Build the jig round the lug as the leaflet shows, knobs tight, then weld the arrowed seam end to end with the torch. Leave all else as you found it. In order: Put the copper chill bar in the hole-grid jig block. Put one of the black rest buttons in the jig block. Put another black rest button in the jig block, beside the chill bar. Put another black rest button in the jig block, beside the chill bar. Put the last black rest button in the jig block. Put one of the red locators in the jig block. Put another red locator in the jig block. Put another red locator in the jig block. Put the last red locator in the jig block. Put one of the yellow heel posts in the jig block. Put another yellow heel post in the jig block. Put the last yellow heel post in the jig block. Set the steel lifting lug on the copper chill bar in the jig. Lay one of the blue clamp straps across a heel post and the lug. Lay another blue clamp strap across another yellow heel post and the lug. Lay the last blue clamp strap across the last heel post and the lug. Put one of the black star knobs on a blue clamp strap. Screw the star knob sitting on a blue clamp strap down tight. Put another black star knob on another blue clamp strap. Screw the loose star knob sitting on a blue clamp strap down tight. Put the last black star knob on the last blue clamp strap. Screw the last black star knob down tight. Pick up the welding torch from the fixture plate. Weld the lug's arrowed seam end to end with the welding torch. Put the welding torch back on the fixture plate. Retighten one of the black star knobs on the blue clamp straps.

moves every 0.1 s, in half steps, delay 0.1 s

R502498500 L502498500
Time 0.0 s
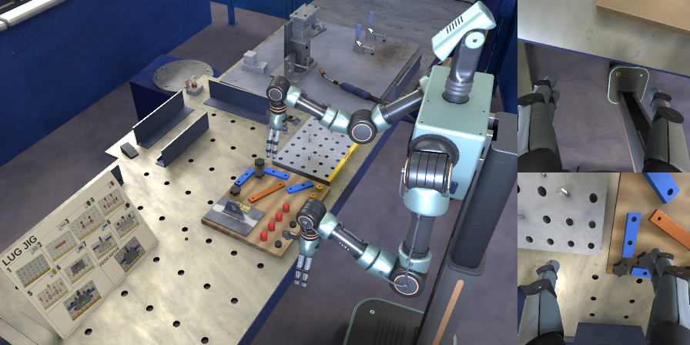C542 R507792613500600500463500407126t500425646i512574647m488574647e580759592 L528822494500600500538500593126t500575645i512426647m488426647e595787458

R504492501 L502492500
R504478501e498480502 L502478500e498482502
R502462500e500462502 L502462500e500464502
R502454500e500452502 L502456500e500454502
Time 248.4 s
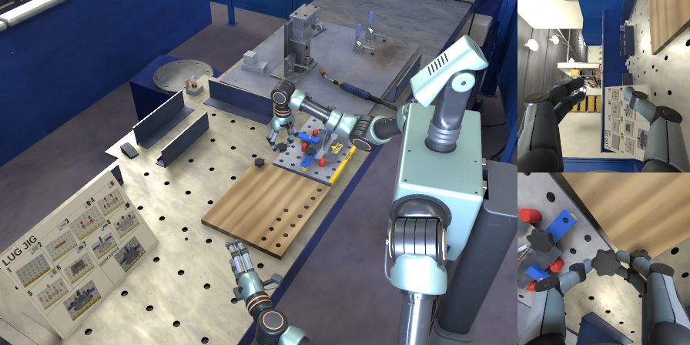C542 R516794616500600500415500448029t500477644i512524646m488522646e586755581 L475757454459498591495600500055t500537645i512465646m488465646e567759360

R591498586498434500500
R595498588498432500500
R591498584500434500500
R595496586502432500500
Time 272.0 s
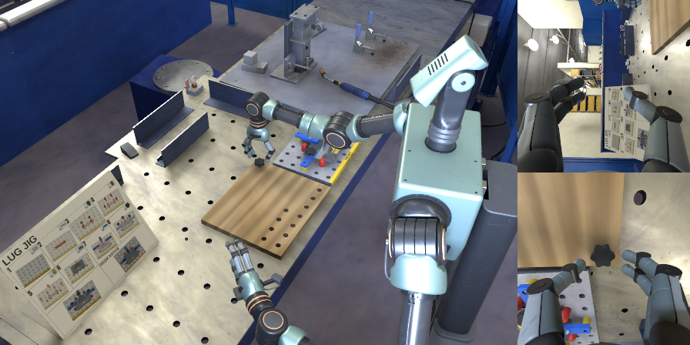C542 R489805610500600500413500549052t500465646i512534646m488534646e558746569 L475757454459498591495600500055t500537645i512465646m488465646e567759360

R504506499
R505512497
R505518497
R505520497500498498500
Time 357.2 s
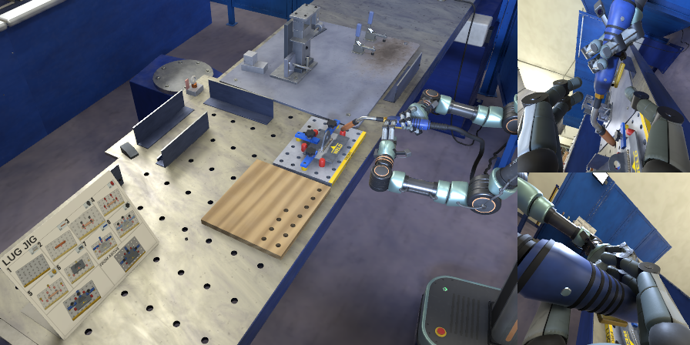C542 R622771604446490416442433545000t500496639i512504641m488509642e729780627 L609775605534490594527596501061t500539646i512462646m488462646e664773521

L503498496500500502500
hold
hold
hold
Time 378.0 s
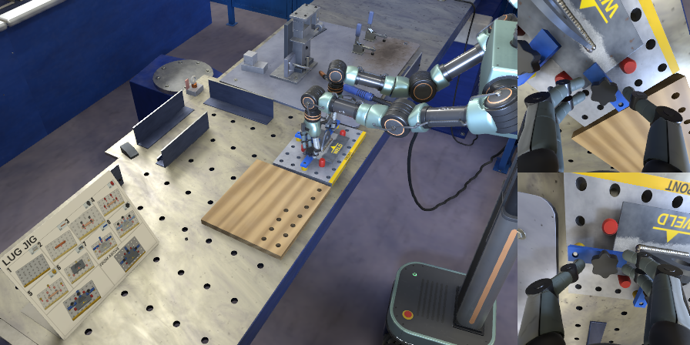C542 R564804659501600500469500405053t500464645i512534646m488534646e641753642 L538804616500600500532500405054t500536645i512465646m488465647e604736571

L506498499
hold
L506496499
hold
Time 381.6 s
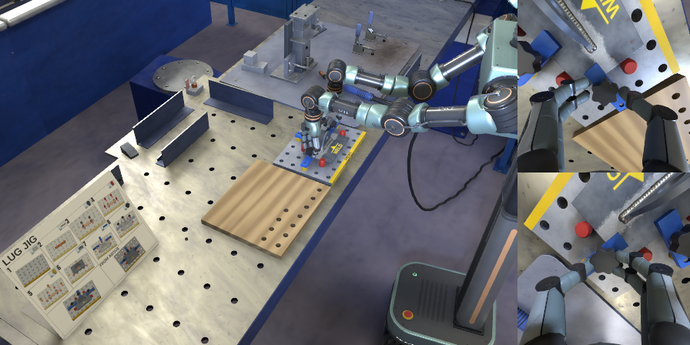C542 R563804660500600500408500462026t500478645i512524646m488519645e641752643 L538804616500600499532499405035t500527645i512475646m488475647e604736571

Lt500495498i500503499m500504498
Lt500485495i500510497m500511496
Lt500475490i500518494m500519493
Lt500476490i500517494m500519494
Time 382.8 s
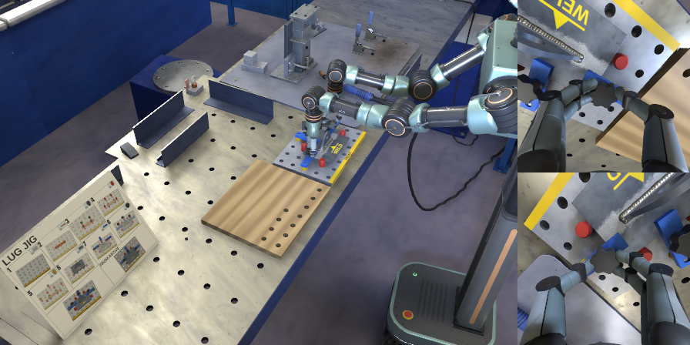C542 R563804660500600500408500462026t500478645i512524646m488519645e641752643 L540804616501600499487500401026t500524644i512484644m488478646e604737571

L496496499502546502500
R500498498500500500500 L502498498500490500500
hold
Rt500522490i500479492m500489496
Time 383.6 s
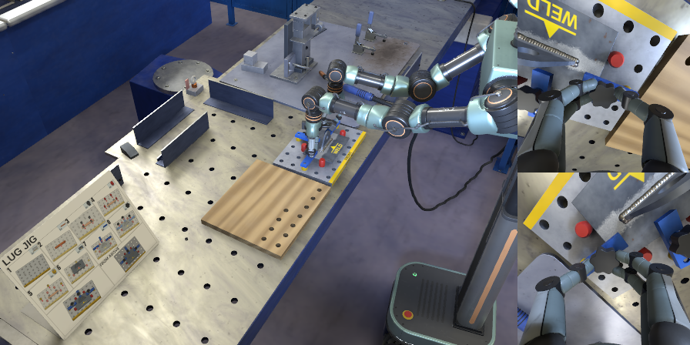C542 R563804660500600500408500461026t500478645i512524646m488519645e641752643 L540804616501600499480499402026t500523644i512483644m488477646e605737571

L502498498500540500500
L502498500502540500500
L502498500502532500500
R502498498500500500500 L502498498500490500500i500509497m500520493
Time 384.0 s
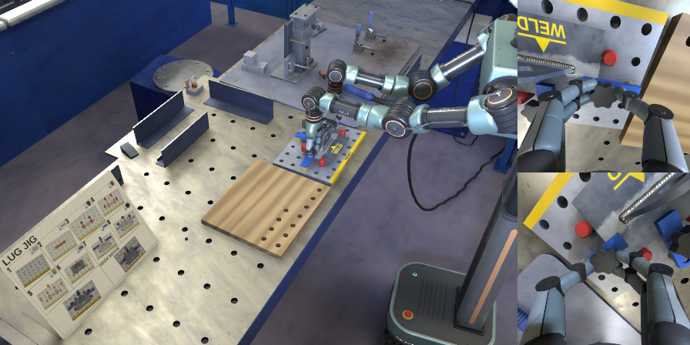C542 R563804660499600500408500461026t500478645i512524646m488519645e641752643 L540804615501600499459500409026t500523644i512483644m488477646e605738571

hold
Lm500522492
hold
hold
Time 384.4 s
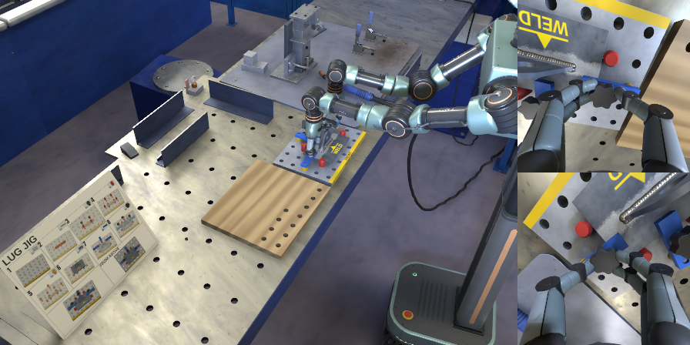C542 R563804660499600500408499460026t500478645i512524646m488519645e641752643 L540804615502600499467500406026t500523644i512483644m488476646e605737571

L502498498500500500500
hold
hold
hold
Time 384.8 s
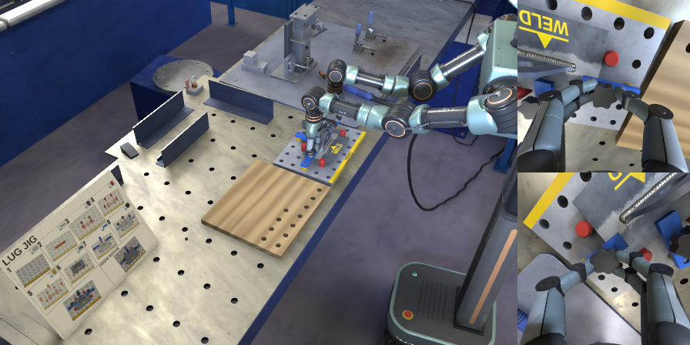C542 R563804660499600500408500460026t500478645i512524646m488519645e641752643 L540804615502600499468500405026t500523644i512483644m488476646e605737571

Rt500516494i500485495m500493498 Lt500484495i500505499m500515496
Rt500504499i500496499m500498500 L502496498t500496499i500501500m500504499
Rt500499500i500501500m500501500 L502496498500504502500t500501500i500499500m500499500
Rt500498500i500502500m500502500 Lt500502500i500498500m500498500
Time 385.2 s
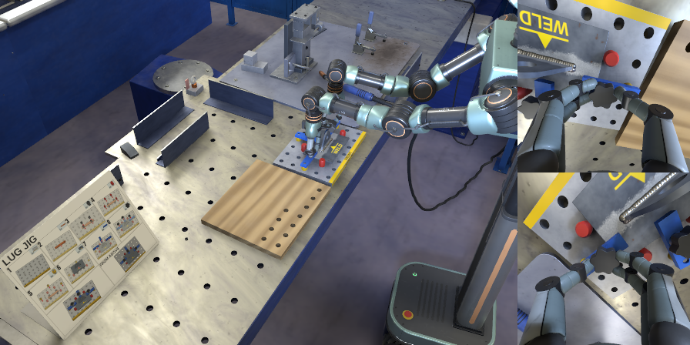C542 R563804660499600500408499460029t500477645i512525646m488519646e641752643 L540804615501600499467500406028t500524644i512482645m488475646e605738571

R502498498t500497500i500503500m500503500 L502498498500502500500t500503500i500497500m500497500
Rt500495500i500505500m500507500 Lt500505500i500492500m500495500
Rt500484500i500514500m500519500 Lt500516500i500481501m500486500
Rt500482500i500516500m500521500 Lt500521500i500479501m500485500
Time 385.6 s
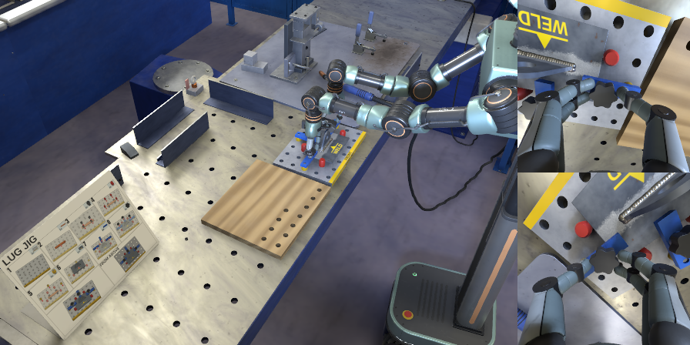C542 R563804660500600500408500461041t500470645i512531646m488527646e641752643 L539805615502600499466500406041t500531645i512475645m488470646e605737571

Ri500512500m500516500 Lt500514500i500483501
Rt500493500 Lt500506501m500493500
hold
Rm500501500 Li500498500
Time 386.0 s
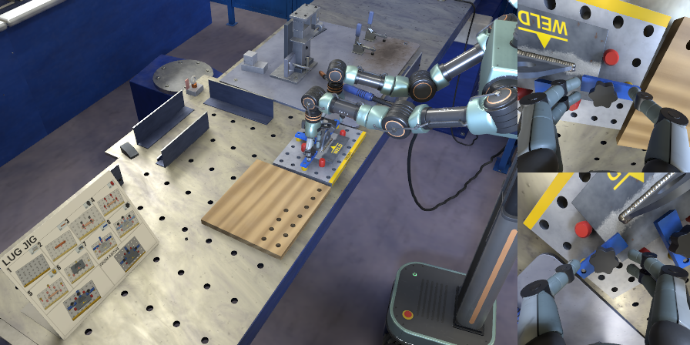C542 R563804660500600500408500461069t500457645i512542646m488542646e641752643 L539804615501600499466500406069t500545645i512459646m488458646e605737571

hold
R502496500 L505496497
hold
hold
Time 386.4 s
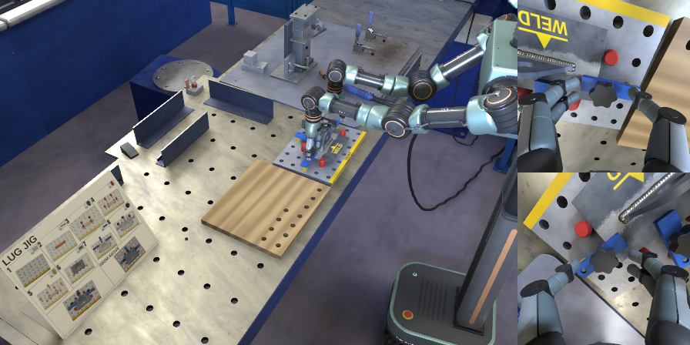C542 R563804661500600500408500461069t500456645i512542646m488542646e641752643 L539804615501600499466500406070t500544646i512458646m488457646e605738571

R502490498 L504490499
R502472498 L504474499
R504452499500500502500 L505454497
R510434502499500504500 L505440493501500496500
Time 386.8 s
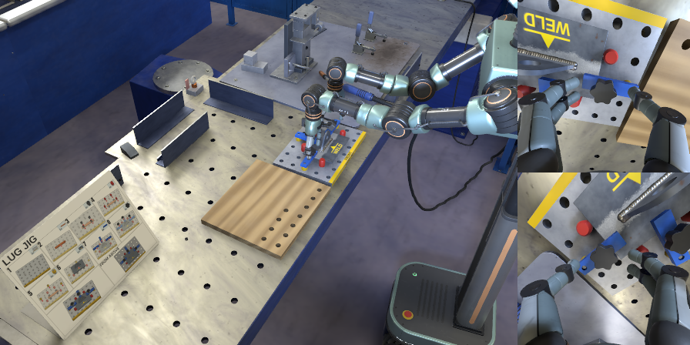C542 R563799661499600500408499461069t500456645i512542646m488542646e641752642 L539800615501600499466500406070t500544646i512458646m488457646e606738571

R519426506500500510500 L505432487505500495500
R529434510501500516500 L505438475510500500500
R536448513500500520500 L507448463515500505500
R542454516500500522500 L509452457516500509500
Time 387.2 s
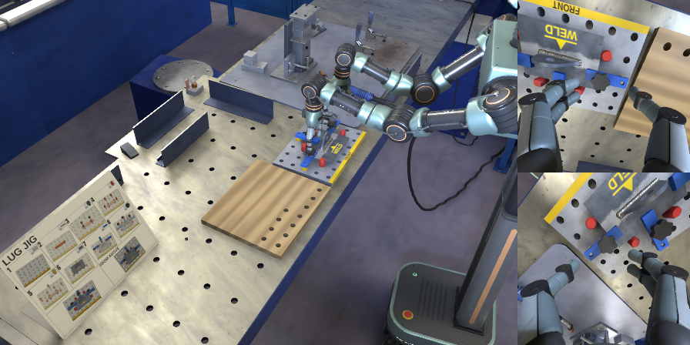C542 R567786663488599500409489461069t500456645i512542646m488542646e645757641 L540787611502600506466506406070t500544646i512458646m488457646e608744569

R547452520499500526500 L508446449515500515500
R551450522498500530500 L509444445512500521500
R547454522498500528500 L509450447512498523500
R539464518500500522500 L509458455511498518500
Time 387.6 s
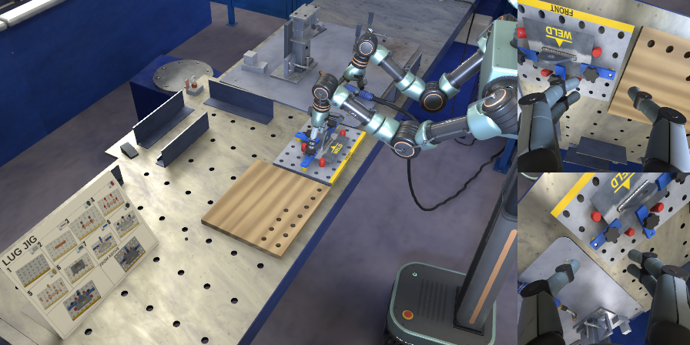C542 R576776667468595500413470461069t500456645i512542646m488542646e656766643 L541776601488598517466512407070t500544646i512458646m488457646e613754562

R524478511499500514500 L505474473506500509500
R509490504 L500488488
hold
L500500500
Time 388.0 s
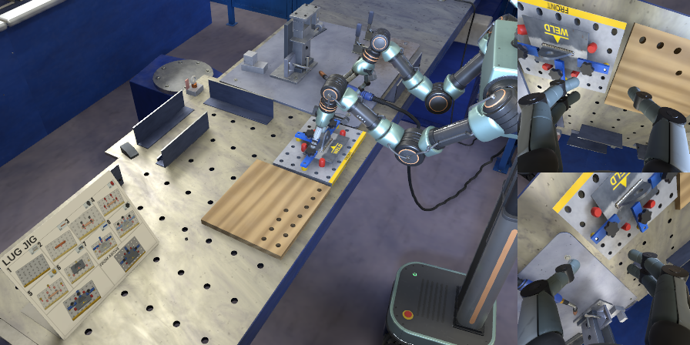C542 R579773668462592499415465461069t500456645i512542646m488542646e660768645 L541773597484597520465513407070t500544646i512458646m488457646e614757560

hold
hold
hold
R505496497
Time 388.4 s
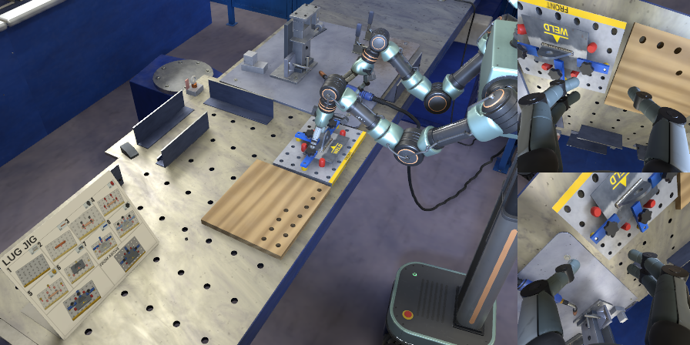C542 R579773668462593499415465461069t500456645i512542646m488542646e660768645 L541773597484597519465513407070t500544646i512458646m488457646e614757560

hold
R502498498
hold
hold
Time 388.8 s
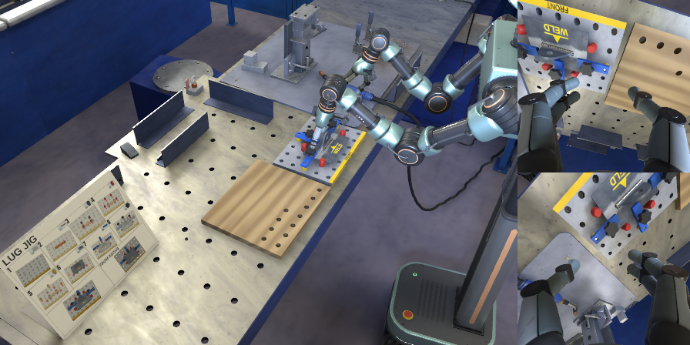C542 R579773668462593499415465461069t500456645i512542646m488542646e660768645 L541773597484597519465513407070t500544646i512458646m488457646e614757560

hold
hold
hold
hold
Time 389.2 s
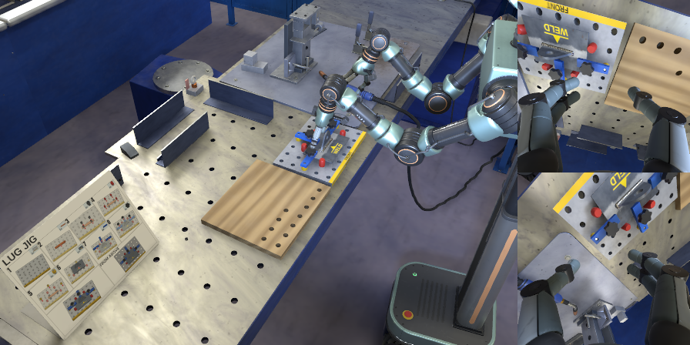C542 R579773668462593499415465461069t500456645i512542646m488542646e660768645 L541773597484597519465513407070t500544646i512458646m488457646e614757560

hold
hold
hold
hold
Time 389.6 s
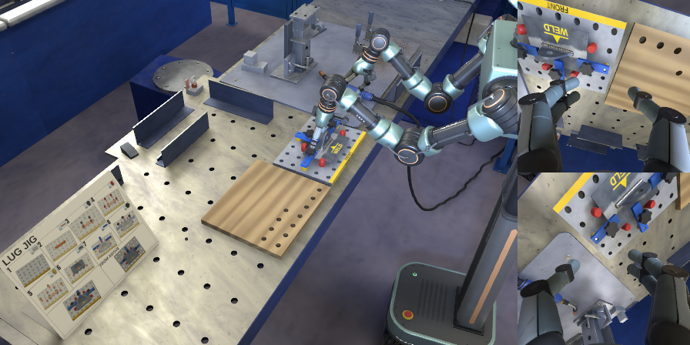C542 R579773668462593499415465461069t500456645i512542646m488542646e660768645 L541773597484597519465513407070t500544646i512458646m488457646e614757560

hold
hold
hold
hold
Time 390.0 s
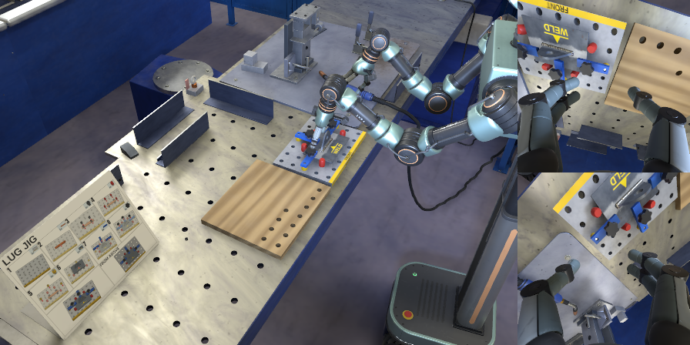C542 R579773668462593499415465461069t500456645i512542646m488542646e660768645 L541773597484597519465513407070t500544646i512458646m488457646e614757560

done
